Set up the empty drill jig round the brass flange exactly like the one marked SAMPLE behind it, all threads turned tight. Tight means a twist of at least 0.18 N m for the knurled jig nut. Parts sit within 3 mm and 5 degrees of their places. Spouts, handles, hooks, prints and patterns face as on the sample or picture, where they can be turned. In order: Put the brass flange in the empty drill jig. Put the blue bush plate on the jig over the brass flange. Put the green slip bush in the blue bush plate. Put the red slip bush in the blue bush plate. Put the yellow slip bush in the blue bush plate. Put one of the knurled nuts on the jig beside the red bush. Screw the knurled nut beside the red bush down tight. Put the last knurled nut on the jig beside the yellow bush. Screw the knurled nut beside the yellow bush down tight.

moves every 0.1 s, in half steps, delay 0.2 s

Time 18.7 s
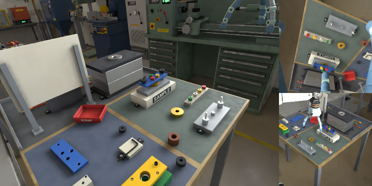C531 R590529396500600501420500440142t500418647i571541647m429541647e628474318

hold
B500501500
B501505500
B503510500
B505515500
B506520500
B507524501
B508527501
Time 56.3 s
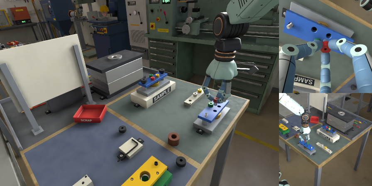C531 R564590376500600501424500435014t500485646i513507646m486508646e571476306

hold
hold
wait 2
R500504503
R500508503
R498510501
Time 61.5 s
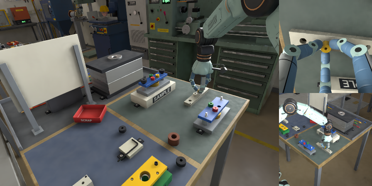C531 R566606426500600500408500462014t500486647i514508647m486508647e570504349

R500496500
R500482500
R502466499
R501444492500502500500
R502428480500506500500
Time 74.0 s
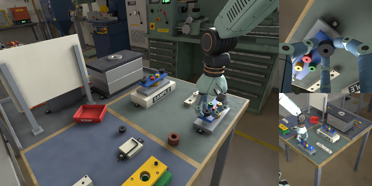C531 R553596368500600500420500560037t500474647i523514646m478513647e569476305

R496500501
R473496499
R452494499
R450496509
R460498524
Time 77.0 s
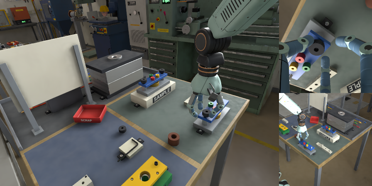C531 R546595368500600500420500560044t500467648i525515646m475514647e567477307

R499500551t500507499
R526500546
R543500524
R550500497
R549500477t500498500
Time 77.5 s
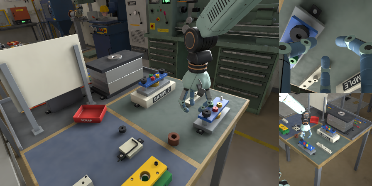C531 R545595378500600500421500561039t500475646i525515646m475514647e566479313

R529502457t500497501
R506502448t500497500
R497500466
R498500488t500499500
hold
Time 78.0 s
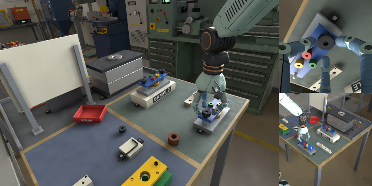C531 R553596369500600501420499560041t500472646i525515646m475514647e569476305

hold
R500500500500464500500
R500500500500428500500
R500500500500414500500
R500500500500414500500
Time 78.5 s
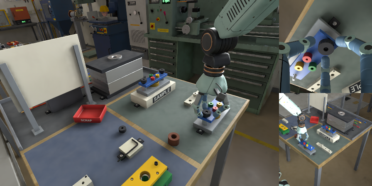C531 R553596368500600500414500552042t500471646i525515646m475514647e569476305

R500500500500412500500
R500500500500414500500
R500500500500414500500
R500500500500418500500
R500500500500450500500
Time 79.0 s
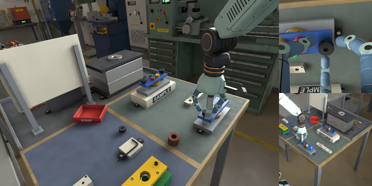C531 R553596368500600500406500465042t500471646i525515646m475514647e569476305

R500500500500482500500
hold
hold
Rt500505500i497498500m504498500
hold
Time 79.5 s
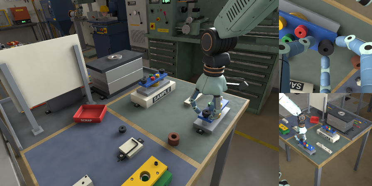C531 R553596368500600500422500438042t500471646i525515646m475514647e569476305

Rt500505500i497498500m504498500
Rt500505500i496498500m504498500
Rt500505500i496498500m504498500
Rt500505500m504498500
Rt500505500i496498500m504498500
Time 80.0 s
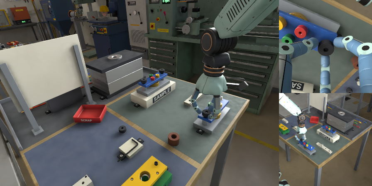C531 R553596368500600500422500438029t500479646i520512646m480511647e569476305

Rt500499500i496498500m500500499
Rt500501499i500499500m502499499
Rt500508496i491495496m511494495
Rt500515493i485491491m518489491
Ri484491491m518489491
R500500500500508500500t500514494
R500500500500546500500i485491492
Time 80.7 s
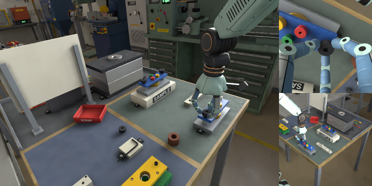C531 R553596368500600500421500438023t500482646i517510646m482510646e569476305

R500500500500588500500
R500500500500608500500t500514493i483491491m517489490
R500500500500610500500t500516492i481490489m520487488
R500500500500608500500t500518491i478489487m522486487
R500500500500610500500t500519491i477488487m522485486
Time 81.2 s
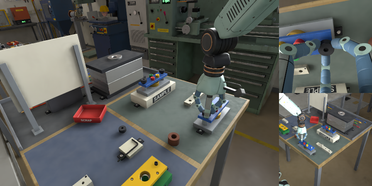C531 R553596368500600500400500509023t500482646i518510646m483510646e569476305

R500500500500612500500i477488486
R500500500500610500500
R501500502500612500500
R501500502500612500500
R501500502500610500500
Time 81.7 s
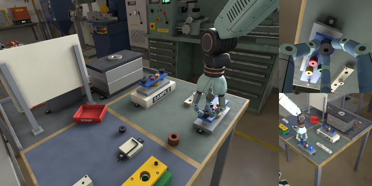C531 R553596368500600500459500591022t500482646i518510646m483510646e569476305

R501500502500608500500
R501500502500594500500
R501500502500578500500
R503500503500574500500
R503500503500570500500
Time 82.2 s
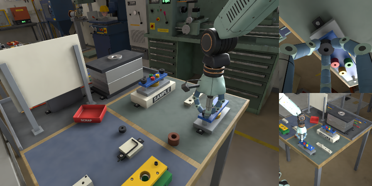C531 R553596368500600500541500591022t500482646i518509646m484510646e569476305

R501500502500570500500
R503500500500572500500t500519490i476490487m520485487
R503500500499570498500
R503500500499570498500
R503500500502570499500
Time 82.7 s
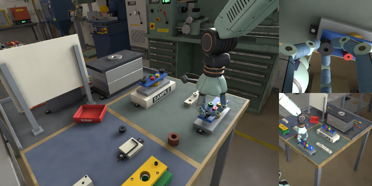C531 R552596368499600500592501539022t500481647i518509646m484510646e569476305

R503500500502572499500
R503500500499572498500i476492487m519484487
R503500503499568498500i474494486m517481487
R501500502500496500500i472496486m515480488
hold
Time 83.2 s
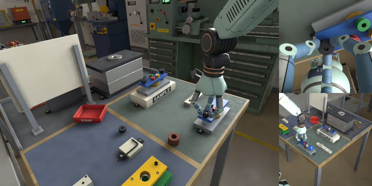C531 R552596368500600500597500475022t500481647i520505646m487513646e569476305

R501500502500488500500
hold
Ri473495486m517480487
R502500499500502500500
R502500499500514500500
R502500499500532500500t501520490m516479487
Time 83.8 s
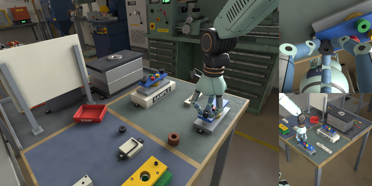C531 R552596368500600500599500489022t500482646i519508646m485511646e569476305

R502500499500542500500
R500500500500488500500t501520490i472497486m515478487
Rt501520489i471498485m514477486
hold
hold
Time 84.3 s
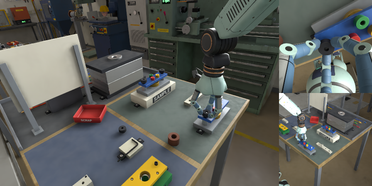C531 R552596368499600500599501484022t500482646i519508646m484511646e569476305

hold
R502500499500490500500t501512495i483497493m512489493
R502500499500478500500t500502499i497499499m502497499
R502500499500484500500t500498500i502501500m499501500
Rt500496500i503501500m497502500
Rt500494500i505503500m495503500
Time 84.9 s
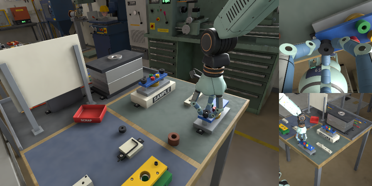C531 R552596368499600500600501495024t500481647i519510646m483511647e569476305

Rt500493500i505504500m494503500
Rt500495500i503503500m496502500
Rt500498500i500502500
R500496500t500499500i500501500m498500500
R500484500
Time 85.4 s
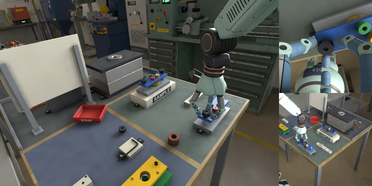C531 R553596368499600500600501495038t500473647i524513646m477514646e569476305

R497470500502498499500m499500500
R484462500502488499500
R466464500499476498500
R439472502499460498500
R413480503498448501500
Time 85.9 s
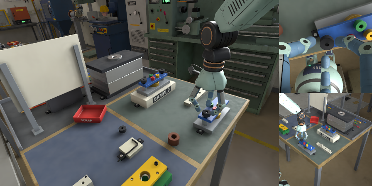C531 R550590368500600501600500502039t500472647i524514646m476514647e570475301

R399486501498442501500
R392492502500440500500
R390496503500438503500
R392500502500438503500
R392502502498440501500
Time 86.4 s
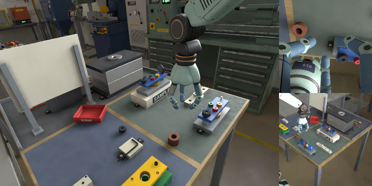C531 R525585369501600500586499551039t500472647i524514646m476514647e563478307

R392502502498440501500
R391508501500438503500
R392514502500444503500
R398526503500466503500
R402540502
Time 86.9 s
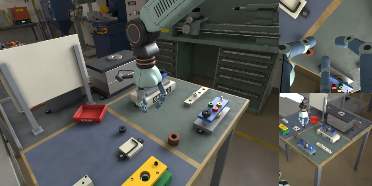C531 R498586369501600500549500587039t500472647i524514646m476514647e552484314

R425556501
R446566501
R472556500
R490538501
R500520500
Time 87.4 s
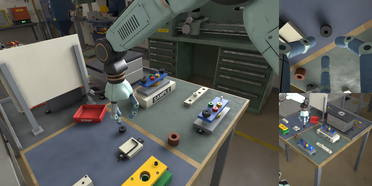C531 R474599370500600500535500594039t500472647i524514646m476514647e534498322

hold
hold
hold
R500514497
R499526496t500505500i497498500m504498500
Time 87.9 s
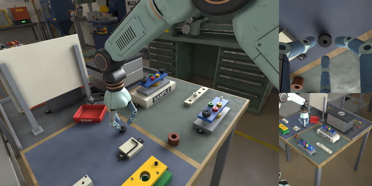C531 R474603370500600500535500594039t500472647i524514646m476514647e534499323

R499530498
R500528500t500505500i497498500m504498500
R500516500t500505500i496498500m504498500
Rt500505500m504498500
Rt500505500i496498500m504498500
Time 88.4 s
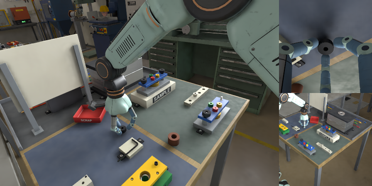C531 R473609369500600500535500594031t500477647i521512646m480512647e532501324

R500500500t500500499i499499501m500499500
Rt500506497i493496497m507495496
Rt500511495i486492493m514491493
Rt500516493i481489489m520489489
Ri482490490
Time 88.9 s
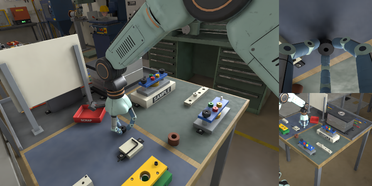C531 R473610369500600500535500594025t500481646i518510646m482510646e532501324

R500496500
R500482500502496499500
R503464500500490500500m519491490
R513440502500478500500
R526422506500464500500
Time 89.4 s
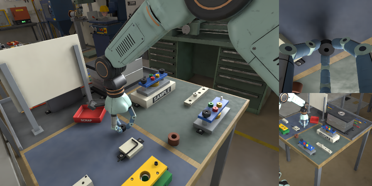C531 R474606369500600500532500595023t500482646i518511646m482510646e533499323

R549420511500456500500
R571430516499454498500
R588448520499454498500
R596464521500452500500
R603478523500452500500
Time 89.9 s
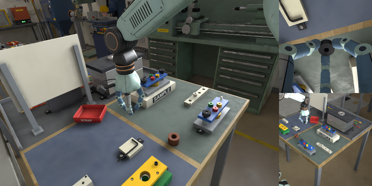C531 R486588372500600500497500600023t500482646i518511646m483510646e543490319

R606488523499452498500
R605496522499452498500
R605500522499452498500
R606500523502452499500
R606500523502452499500
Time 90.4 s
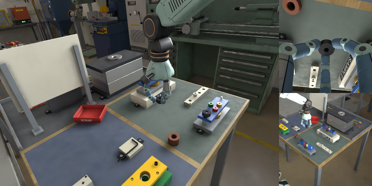C531 R518584378499600500449500586023t500482646i518511646m483510646e559481314

R606500523499452498500
R604500524499452498500
R604502524502452499500
R606502523502454499500
R605504522500466497500
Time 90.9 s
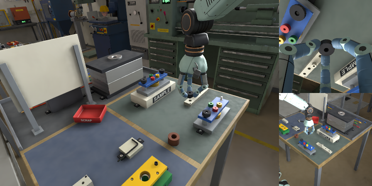C531 R547584385499600500416499555023t500482646i518511646m483510646e567479312

R603508523499480498500
R595514522500490500500t500513494i482489490m519492490
R584520518
R554522512
R529522507
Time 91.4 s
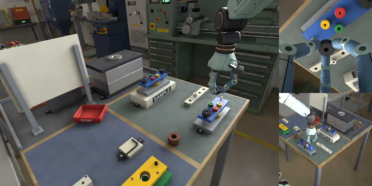C531 R573587390499600500408499539023t500482646i518510646m483510646e573480316

R511514504
R503504500
hold
hold
R498500501
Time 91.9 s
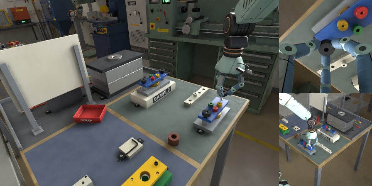C531 R577590391500600500408500539023t500482646i518510646m483511646e573481319

R498502504
R498504507
R499506508
R500508506
R500510503i481490489
R500508500
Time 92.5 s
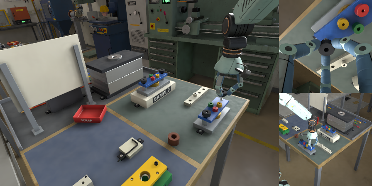C531 R577591393500600500408500539023t500482646i518510646m483511646e573482320

R500508500
R500508500
R500508500
R500508500
R500510500
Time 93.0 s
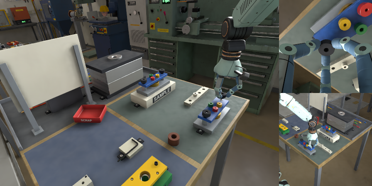C531 R577594393500600500408500539023t500482646i518510646m483511646e573482322

R500510500
R500500500
hold
R500500500
hold
